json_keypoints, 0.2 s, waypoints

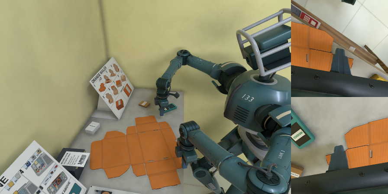R 420 -235 51, 1 0 -100, -9 100 0, 0. L 385 143 47, -1 0 -100, -8 100 0, 0. Base. Camera 599 656 742, -8 -84 -53, -99 10 -2
{"right": {"points": [419.1, -235.3, 170.9, 420.7, -245.4, 50.9, 419.0, -225.5, 50.9]}, "left": {"points": [386.2, 142.8, 167.5, 384.6, 152.6, 47.5, 386.3, 132.7, 47.5]}, "base": [0.0, 0.0, 0.000]}

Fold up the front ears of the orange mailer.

{"right": {"points": [418.9, -235.4, 141.9, 420.8, -245.8, 21.9, 418.9, -225.1, 21.9]}, "left": {"points": [386.3, 141.9, 138.5, 384.8, 151.8, 18.5, 386.5, 131.6, 18.5]}, "base": [0.0, 0.1, 0.000]}
